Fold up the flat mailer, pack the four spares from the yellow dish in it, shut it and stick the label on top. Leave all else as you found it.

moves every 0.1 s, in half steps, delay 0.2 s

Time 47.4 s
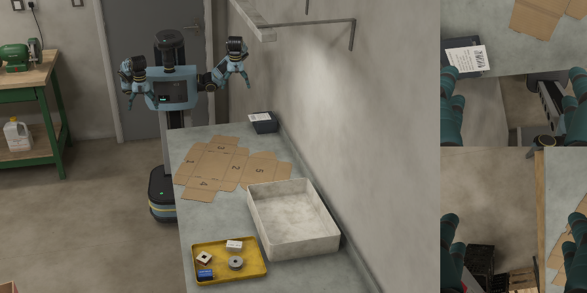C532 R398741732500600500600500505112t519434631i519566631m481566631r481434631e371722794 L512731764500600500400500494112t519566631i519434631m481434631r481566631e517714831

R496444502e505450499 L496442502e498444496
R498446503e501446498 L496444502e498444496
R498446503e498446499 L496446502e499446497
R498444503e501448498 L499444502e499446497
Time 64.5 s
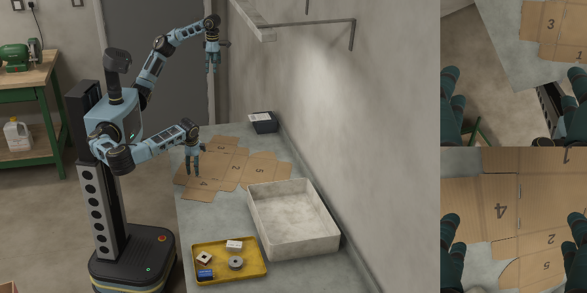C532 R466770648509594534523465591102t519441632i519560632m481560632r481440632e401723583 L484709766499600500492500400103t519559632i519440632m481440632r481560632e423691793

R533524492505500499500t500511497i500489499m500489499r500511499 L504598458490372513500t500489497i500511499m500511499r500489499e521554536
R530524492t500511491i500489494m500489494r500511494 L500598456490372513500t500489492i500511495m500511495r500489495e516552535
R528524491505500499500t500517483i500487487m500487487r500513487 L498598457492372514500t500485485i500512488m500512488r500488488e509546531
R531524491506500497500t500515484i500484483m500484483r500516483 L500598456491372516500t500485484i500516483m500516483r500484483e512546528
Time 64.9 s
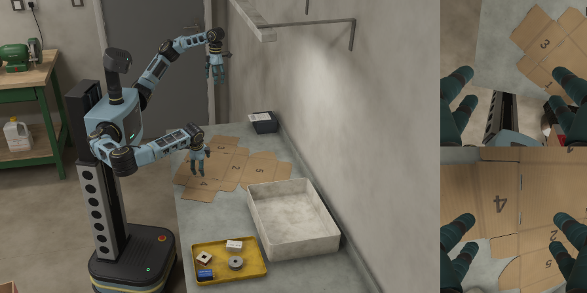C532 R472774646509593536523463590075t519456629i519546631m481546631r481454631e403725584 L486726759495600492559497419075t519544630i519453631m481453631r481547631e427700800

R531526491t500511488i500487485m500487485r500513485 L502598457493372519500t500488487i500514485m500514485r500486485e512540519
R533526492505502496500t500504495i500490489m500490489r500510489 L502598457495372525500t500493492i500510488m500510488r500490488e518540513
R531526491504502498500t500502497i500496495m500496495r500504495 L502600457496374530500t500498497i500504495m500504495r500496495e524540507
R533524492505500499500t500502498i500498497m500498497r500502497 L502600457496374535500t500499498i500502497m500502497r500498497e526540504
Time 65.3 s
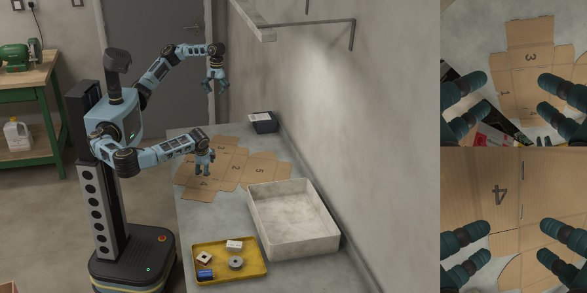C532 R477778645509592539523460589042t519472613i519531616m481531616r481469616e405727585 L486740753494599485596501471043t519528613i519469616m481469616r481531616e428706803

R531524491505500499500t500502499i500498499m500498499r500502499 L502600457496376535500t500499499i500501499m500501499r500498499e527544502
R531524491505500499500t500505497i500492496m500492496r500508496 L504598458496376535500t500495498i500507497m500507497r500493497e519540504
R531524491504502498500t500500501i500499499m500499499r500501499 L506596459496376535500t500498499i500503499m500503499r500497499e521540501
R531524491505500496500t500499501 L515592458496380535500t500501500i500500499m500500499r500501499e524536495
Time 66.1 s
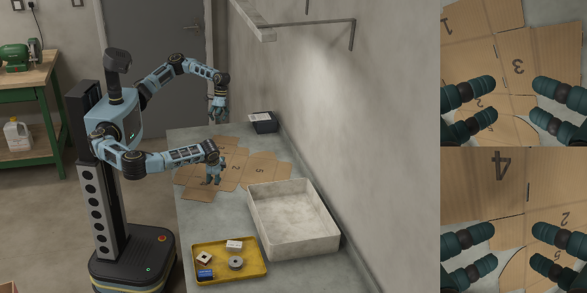C532 R488786642511589544522454586032t519476610i519524609m481524609r481476609e411732589 L490773738490594468538534586032t519524609i519476609m481476609r481524609e436718804

R531526491 L628572452481494505500
R528522491505502499500 L623566457480498502500
R519516495504500498500 L587546467
L545524483490500497500
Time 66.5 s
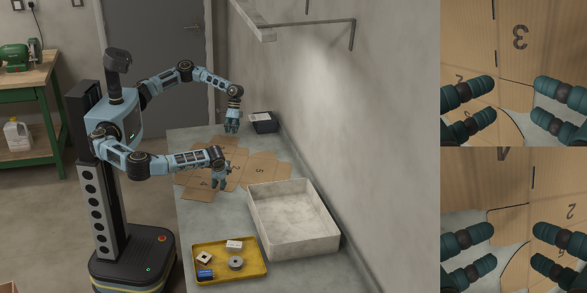C532 R494791641512587547522451585033t519475610i519525609m481525609r481475609e415736591 L507787730487590457522544587034t519525609i519475609m481475609r481525609e448725791

hold
hold
hold
hold
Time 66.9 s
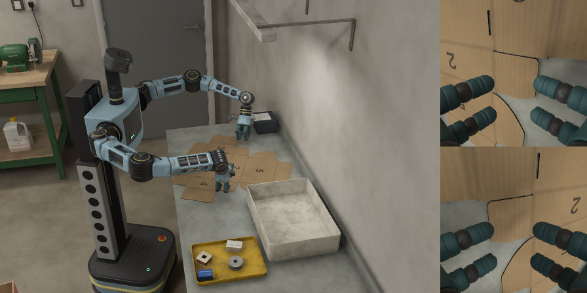C532 R497793640512586549522450584033t519475610i519525609m481525609r481475609e416737593 L519793726486586452521550584034t519525609i519475609m481475609r481525609e455732779

hold
hold
L496496500
hold
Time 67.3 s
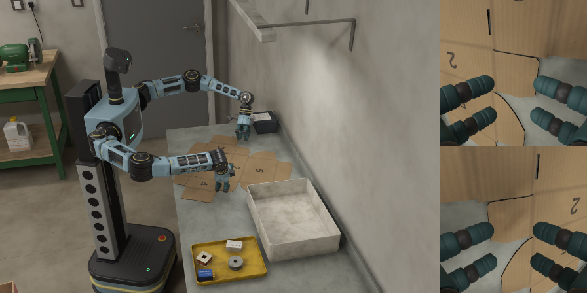C532 R497793640513587549522450584033t519475610i519525609m481525609r481475609e416737593 L519793726487586451521550584034t519525609i519475609m481475609r481525609e455732780

hold
hold
R499522502 L498522496
R501542503 L495544492
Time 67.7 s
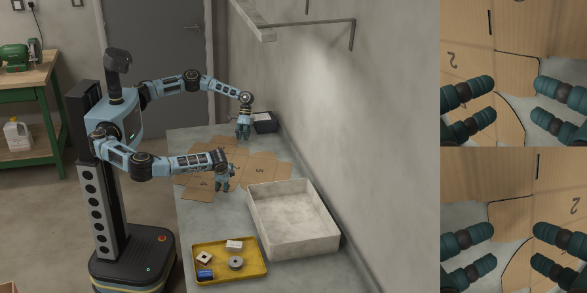C532 R497793640513587549522450584033t519475610i519525609m481525609r481475609e416737593 L519793726487586451521550584034t519525609i519475609m481475609r481525609e455732780

R500554504 L496556491
R500550504 L496550491
R497536505 L497534494
R497522505 L494520494
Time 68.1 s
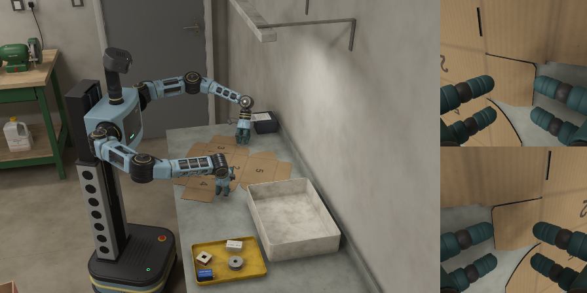C532 R497800641512587549522450584033t519475610i519525609m481525609r481475609e417740594 L519800725487586451521550584034t519525609i519475609m481475609r481525609e455734779

R499510509 L495508492
R501504514 L494504487
R503502515 L493502484
R503498515r500499501 L495500485
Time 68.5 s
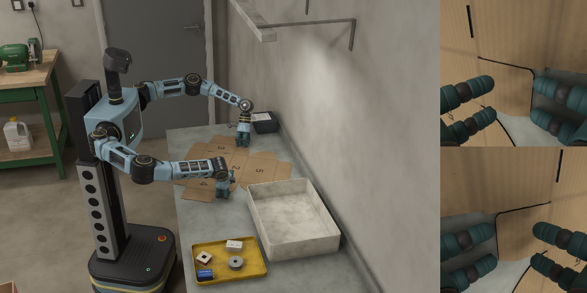C532 R497803642513587548522450584033t519476609i519525609m481525609r481476609e417742594 L518803723487586451522550584033t519525609i519475609m481475609r481525609e456736778

R503486511t500499501 L494488490t500501501r500501501
R502472513t500499501 L494472487
R503452518 L492452482
R503436530 L489436471
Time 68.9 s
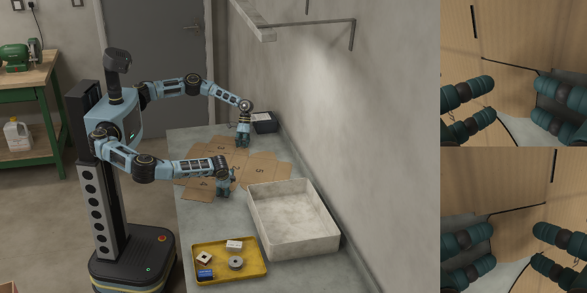C532 R498802643512587548522451584034t519474610i519525609m481525609r481474610e418741595 L518802722487587452521550584034t519526610i519475609m481475609r481526610e456736777

R507428551t500502499i500497499m500497499r500503499 L483428450t500498499i500502499m500502499r500497499
R514432571t500504498i500495498m500495498r500506498 L478432431t500496499i500505498m500505498r500494498
R520450593 L472450409t500497499r500495498e508468463
R524472605t500503499r500505498 L470472397t500497499i500504498r500495498e509480457
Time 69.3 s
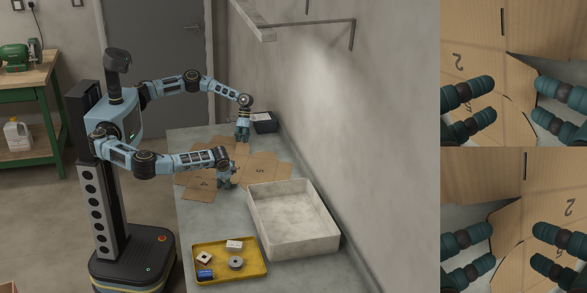C532 R499791647513587548522451584033t519475610i519523609m481523609r481475610e419737596 L517791718488587452522549584033t519525609i519476609m481476609r481525609e455731778

R523504602507500500500 L470506397494500503500i500501500r500498500e512500456
R521532594513500498500t500498501i500501500m500501500r500499500 L473532408486500504500t500502501i500499500m500499500r500501501
R515554569519502495500i500502501m500502501r500497501 L480554432481500505500t500504502i500498501m500498501r500503502
R509568547522502494500t500495502i500503501m500503501r500496502 L485566454478500506500i500497501
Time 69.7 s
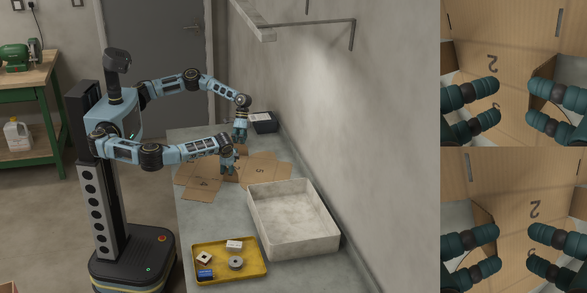C532 R503787664513586550521448583022t519482607i519520607m481520607r481481606e426735607 L512787700487586450521552583022t519518607i519480607m481480608r481519607e457728770

R506558529523502493500t500495502i500504502m500504502r500495502 L491558472478500506500t500504502i500496502m500496502r500505503
R499552518520500493500 L491550483479500504500t500503501r500504502
R497542510t500496502r500498501 L493542491r500503501
R499532506506500497500r500499501 L495532497r500502500
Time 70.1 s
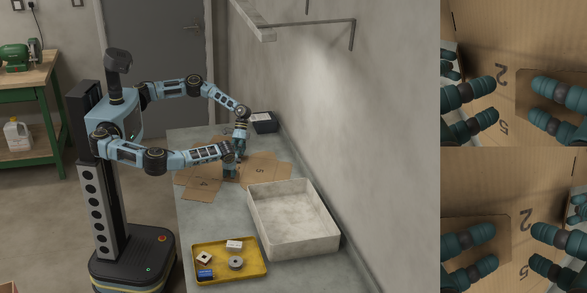C532 R505797671515580559521440577031t519476609i519523609m481523609r481477608e427742608 L511796694484580442520561577031t519524609i519477609m481477609r481523609e458734769

L497518498t500501500
R499510502t500497502 L497508498t500503502r500503501
R498488499497500501500 L497486501502500501500r500504502
R498462496494500503500t500495503r500497502 L500462504507498500500t500504503
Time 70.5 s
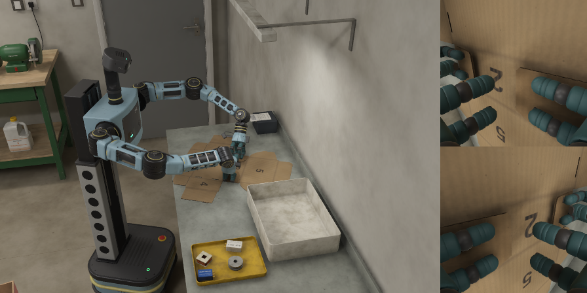C532 R505800672516577562519436575032t519477608i519524609m481524609r481477608e427746608 L510800693484577438520564574031t519523608i519475609m481475610r481523608e458738769

R496430491486500504500 L501430510514498496500t500504503r500504502
R490404482482500503500r500499500 L499406518517500494500r500501501
R473398459481500505500 L496398546519500495500r500499500
R453408435481500505500t500500499 L489408577519500495500t500499499r500499500
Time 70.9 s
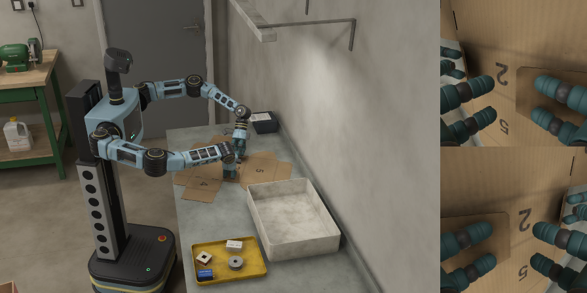C532 R505791670515581557521442578035t519473611i519524609m481524609r481475610e427740607 L511791695485581443520559578035t519527611i519475609m481475610r481526610e457732770

R423440426486500504500t500501499 L467438599515500497500
R396472436491500504500t500501499 L438472605
R372502453 L410502602t500499499e441482616
R362520467 L394520598502500501500
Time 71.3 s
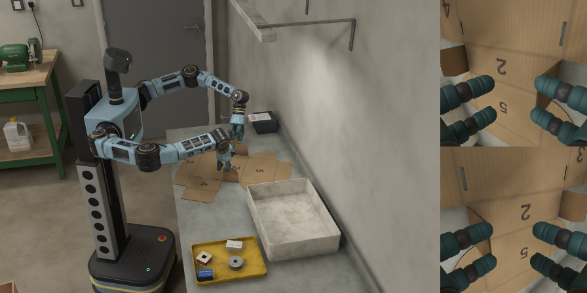C532 R497780661514586549522449583034t519474610i519524609m481524609r481475609e422732601 L509780707487586450521551583034t519526610i519475609m481475610r481525610e454724777

R357530474499498502500 L388530592
R356536476 L385534588
R359542479 L384540583
R362548486 L384548575
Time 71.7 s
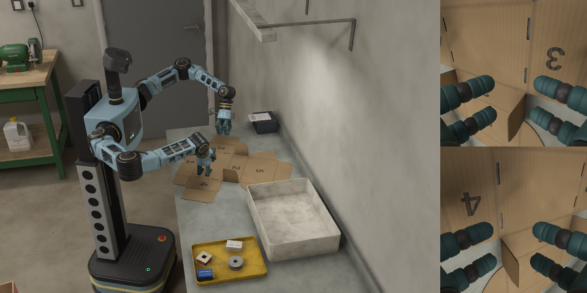C532 R472784654514587548522450584034t519475610i519524609m481524609r481475609e403732582 L490784725488586451521550584034t519525609i519475609m481475610r481525610e439723802

R367562498e415518464 L384560564
R378568507 L390566549
R415552510 L422552530
R454528508 L457528514502502501500
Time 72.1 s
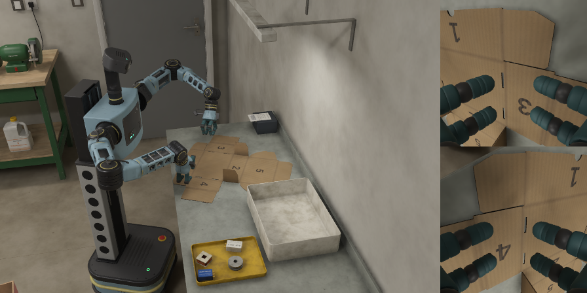C532 R450793653513587548522450584034t519475610i519524609m481524609r481475609e387735575 L471793736488586451521550584033t519525609i519475609m481475610r481525610e423733816

hold
hold
hold
L497500501
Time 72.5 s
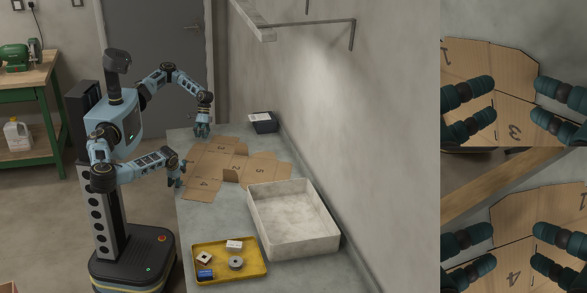C532 R444797654513587548522450584034t519475610i519524609m481524609r481475609e384736574 L466796738488587452522550584033t519525609i519475609m481475610r481525610e419735818

hold
hold
L499500502
hold
L496500502
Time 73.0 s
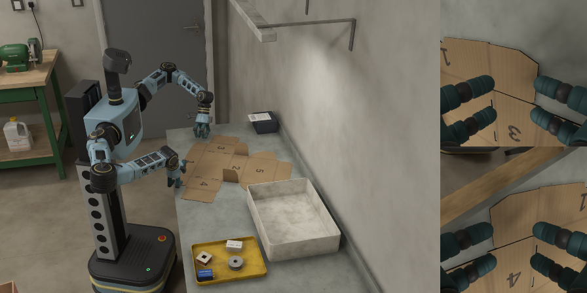C532 R444797654512587548522450584034t519475610i519524609m481524609r481475609e384736574 L466796738487587452522550584033t519525609i519475609m481475610r481525610e419735818

hold
L497500501
hold
hold
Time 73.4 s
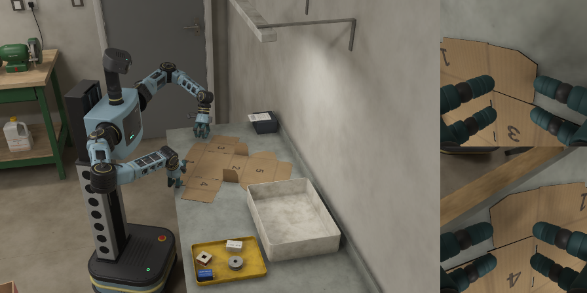C532 R444797654512587548522450584034t519475610i519524609m481524609r481475609e384736574 L466797739487587452522550584033t519525609i519475609m481475610r481525610e419736818

R499522502 L498522496
R500542504 L497542494
R499546506 L497546494
R500532504 L497530494
R500514507 L496514491
R502504513 L492504486r500501500
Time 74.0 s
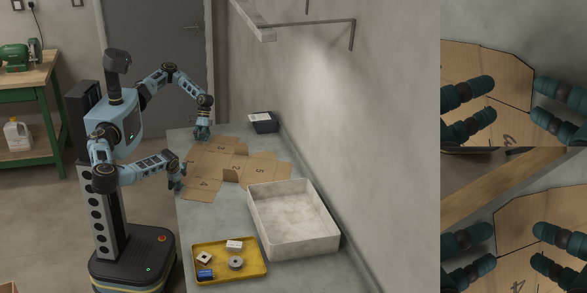C532 R444802655512587548522450584034t519475610i519524609m481524609r481475609e386738575 L466803738487587452522550584033t519525609i519475609m481475610r481525610e421736818

R502502517 L493502484t500501501
R503498515r500499501 L495500485r500502501
R503488511 L495488488
R502472513r500499501 L495472488t500501502
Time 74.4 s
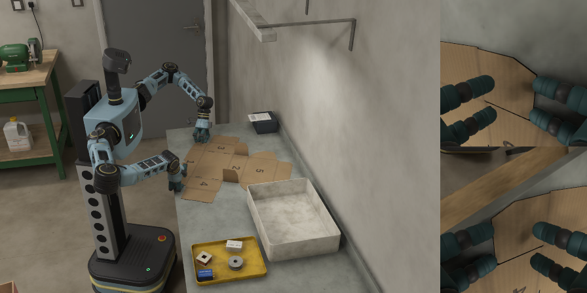C532 R445803656512587548522451584033t519476609i519524609m481524609r481476609e388738575 L465803736487587452522550584033t519524608i519475609m481475610r481524609e422735817

R503452518 L494454483r500501501
R504438528 L488438472
R508432549r500502499 L482430452t500498499r500498499
R515434569t500502499 L478432431r500498498
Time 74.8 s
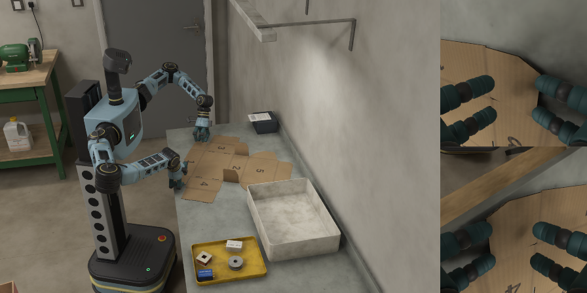C532 R445798657512587547522451584035t519473611i519524609m481524609r481474611e388736575 L465798735488587452521549584036t519527611i519475609m481475610r481527611e421735817

R521450591 L473450408t500498498r500498498
R524472605505500499500e591472551 L469474396t500499500
R522504604510500499500 L469506398491500504500e559482456
R521534594515500497500t500497503r500497503 L472536409485500505500t500503502
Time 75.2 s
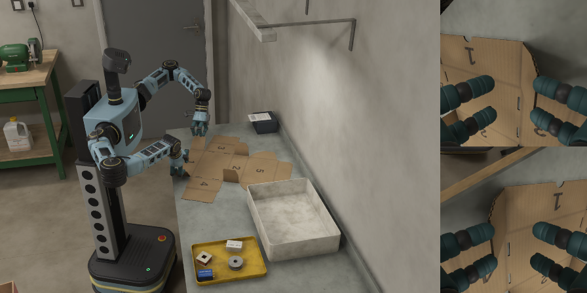C532 R448787668512587547522452585031t519477607i519524609m481524609r481477607e400731581 L462786725488587453522548585031t519523607i519475609m481475610r481523607e428729813

R515556569519500495500t500495503r500495503 L480558432478500506500t500505503r500504503
R509568547523500493500t500492504r500493504 L485568454475500506500t500509504
R503558530524502491500t500495502r500498501 L489556471475498504500r500501501
R497552517521502492500t500497501 L490550482479498504500t500503501
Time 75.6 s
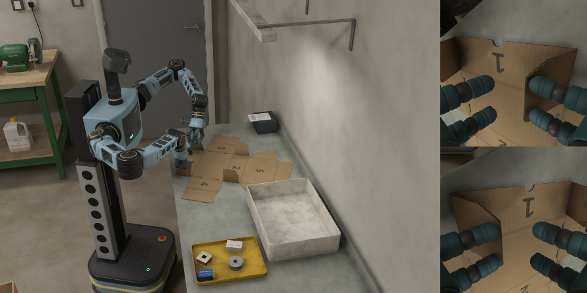C532 R452792682513584553521446581032t519476610i519524609m481524609r481476609e409733587 L459792710485584447521555581033t519524609i519475609m481475610r481524609e435730807

R497542510515502495500 L492540490485500503500
R500532504508500498500t500499500 L496532495t500501500
Rt500499500
R501510503r500499500 L498510496500500500500
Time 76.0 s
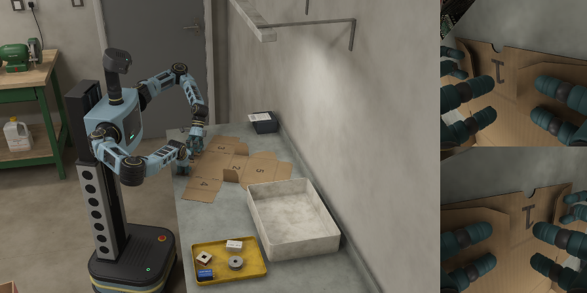C532 R452799685516578561520437575034t519474610i519524609m481524609r481475610e409738586 L457799707484577439519563575034t519526610i519475609m481475610r481525610e436733807

R500488500497500501500 L498488499503500499500
R498462496494500503500t500495503r500497502 L500462504507500500500t500505504r500504503
R496430491487500502500t500496503 L499430509512500495500t500505503
R493406484479500504500r500499501e499438502 L501408510520500493500r500501501
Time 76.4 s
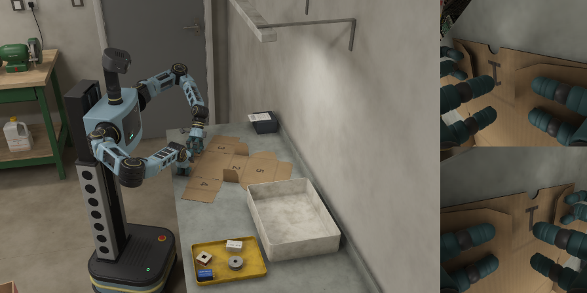C532 R452799685516578561520437575033t519475609i519524609m481524609r481476609e409738586 L458799707484578439519563575033t519525609i519475609m481475610r481524609e436733807

R489404463464500509500e503424511 L504406500537500489500r500500499
R489418445448500513500t500500499 L520422486552500487500t500500499r500499499
R497452433437500516500t500501499 L552464463563500484500t500499499
R506484434433500519500t500501499 L584504440566500483500t500499499
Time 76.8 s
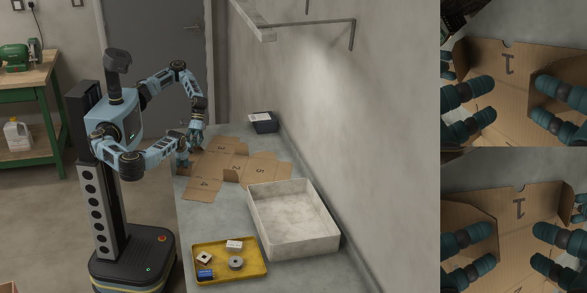C532 R452787683514584552521446581035t519473611i519524609m481524609r481475610e408730587 L458787709486584447521554581035t519527611i519475609m481475610r481526610e435727807

R514512441433500519500t500501499 L605534425566500483500t500499499
R513532450437500516500 L606544423560500484500
R509556466454500510500e542484555 L575532444542500488500
R502572480e527492537 L537516469
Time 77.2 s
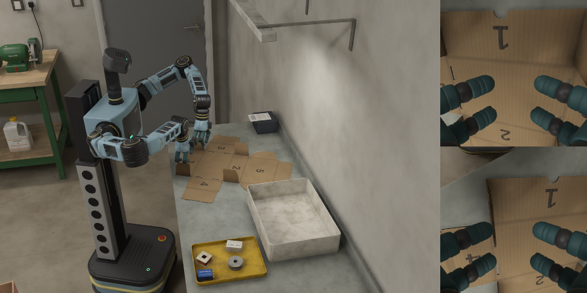C532 R452783670503599515525485596034t519475610i519525609m481525609r481474610e415719596 L473786700495599486525515596034t519525610i519475609m481475610r481525609e452714774

R498560492e514496520
L500500500500500496500
L499500502
hold
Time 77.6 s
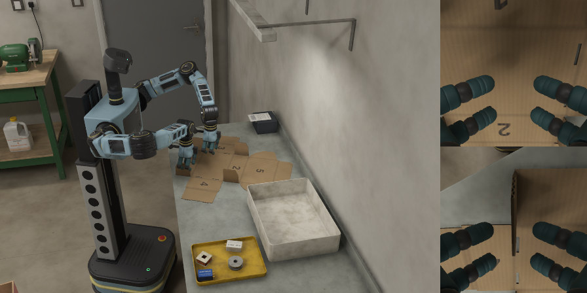C532 R453794666500600500525500597033t519475609i519525609m481525609r481474610e419718601 L480789695499600500525500597034t519525609i519475609m481475610r481525609e454714764

hold
hold
R500500500t500505500i500495500m500495500r500504500 L507510492t500511509i500488510m500488510r500512510
R501500498r500504500 L515518486500498500500t500519519i500480521m500480521r500520521
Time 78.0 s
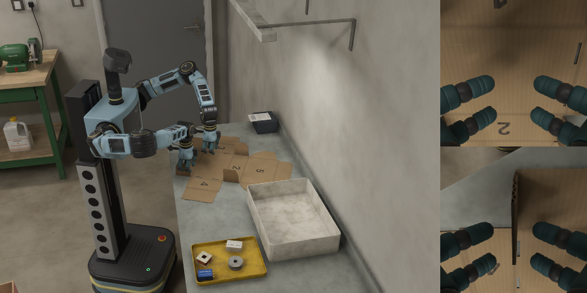C532 R453794666500600500525500597033t519475609i519525609m481525609r481474610e419718601 L480789695500600500525500597034t519525609i519475609m481475610r481525609e454714764

Rt500505500i500495500m500495500r500503500 L515526486t500520519
R501500498t500505500i500495500m500495500r500506500 L510526492i500489511m500489511
Rt500505500i500495500m500495500 L501522498t500506504i500493504m500493504r500507504
Rt500505500i500495500m500495500r500506500 L499518502t500502501i500495502
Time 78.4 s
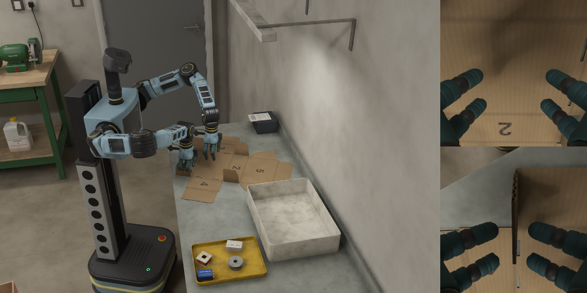C532 R454794666500600500525500597024t519480609i519520609m481520609r481478610e419718601 L482792693499600500524500597068t519543627i519459627m481459627r481542627e455716762

Rt500505500i500495500m500495500r500506500 L496516502m500497501r500503501
Rt500505500i500495500m500495500r500506500 L497516501
Rt500505500i500495500m500495500r500506500 L498514499
Rt500505500i500495500m500495500r500506500 L498514499
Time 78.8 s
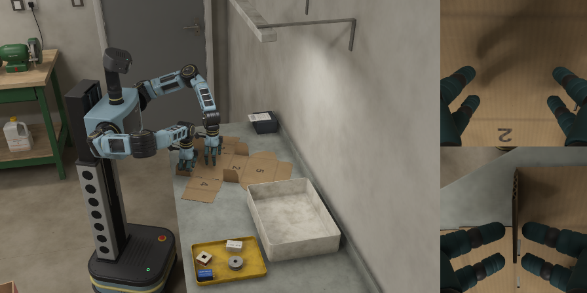C532 R454794666500600500525500597012t519486609i519514609m481514609r481484610e419718601 L482795693499600500524500597081t519549631i519452631m481452631r481548631e456717761

Rt500505500i500495500m500495500r500506500 L497512501
Rt500505500i500495500m500495500r500506500 L497512501
Rt500502498i500496497m500496497r500504497 L497514501e501502494
Rt500507492i500488489m500489490r500511489 L497518501
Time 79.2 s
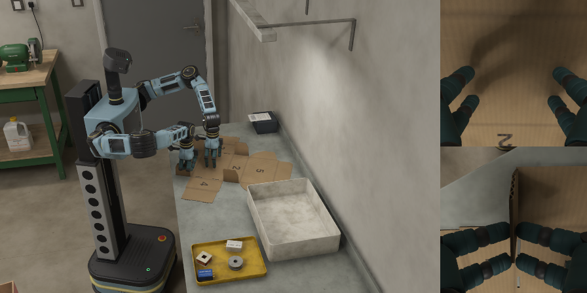C532 R454794666500600500525500597000t519492610i519509610m481508609r481492610e419718601 L482798693500600500524500597082t519549631i519451631m481451631r481549631e456719760

Rt500512487i500482480m500483482r500517481 L499522502
Rt500513488i500481480m500482482r500518481 L499520502
R503494499i500481481 L499520502
R511490497
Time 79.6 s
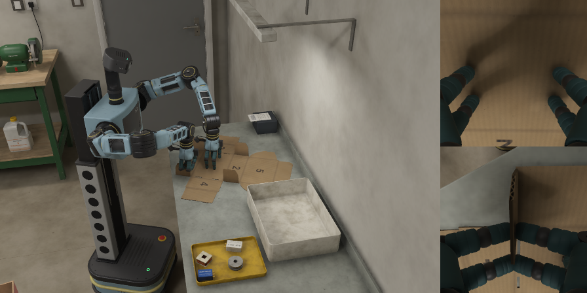C532 R454795665500600500525500597000t519494608i519507608m481505607r481495607e419718601 L482800693500600500524500597082t519549631i519451631m481451631r481549631e456719760

R524486495 L499520502
R535484493
R546486490500498500500
R551490488 Lt500499501
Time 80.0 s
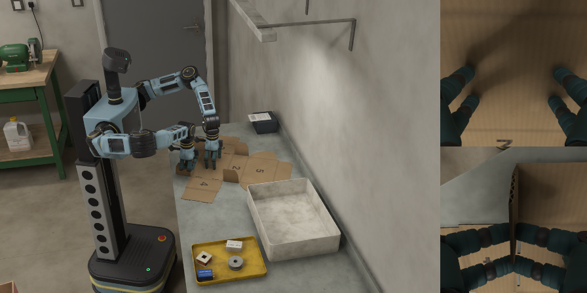C532 R456794665500600500525500597000t519494608i519506608m481505606r481495607e419718602 L482800693500600500524500597082t519549631i519451631m481451631r481549631e456719760

R554496488 Li500501500r500499501
R554504488 Lt500500501
R553514489 Li500502501
R550524490
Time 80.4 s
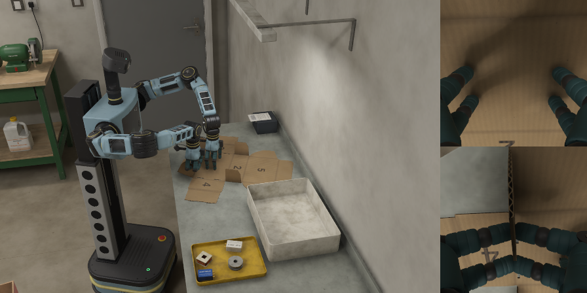C532 R462793663500600500525500597000t519494608i519506608m481505606r481495607e420719603 L483800692500600500524500597082t518548631i519450631m481451631r481550631e456719759

R546536490 Li500503501
R537544492 Lr500497500
R525540494t500512492i500482483 Lm500501500
Lt501501500
